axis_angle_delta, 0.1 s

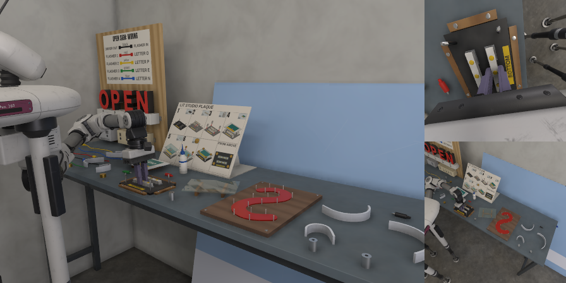R 434 -259 25, -3 -9 -100, -94 34 -1, 14. Base. Camera -545 -913 406, 91 35 -21, 36 -93 -2

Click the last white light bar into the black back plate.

position: 0.0 0.0 0.0; rotation: -0.49 0.78 -0.39 0.1; gripper: 2.5
base: 0.0 0.0 0.0
